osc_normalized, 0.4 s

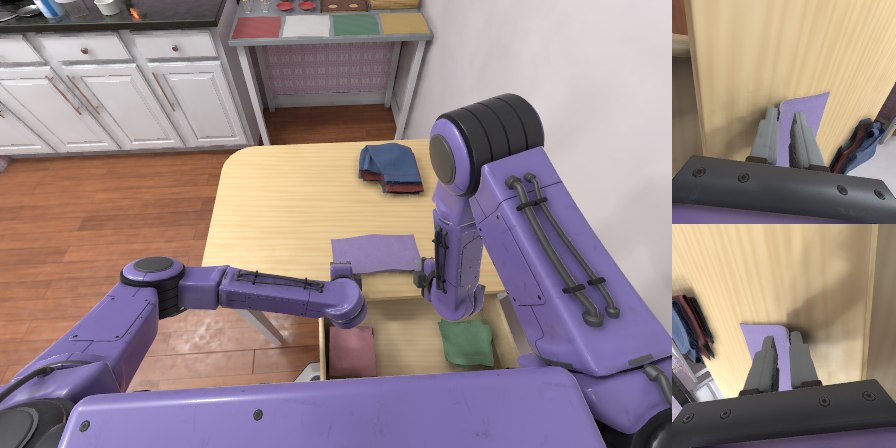R 403 -249 828, 63 -1 -78, -78 1 -63, 18. L 402 -29 828, 63 0 -78, 78 0 63, 18. Base. Head -3 58. Camera 119 -4 1523, 53 -3 -85, -5 -100 0

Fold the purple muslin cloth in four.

[-0.066, 0.010, 0.124, -0.010, 0.101, 0.043, 0.48, -0.078, 0.024, 0.119, 0.001, 0.072, 0.000, 0.50, 0.000, 0.000, 0.000, 0.000, 0.000]
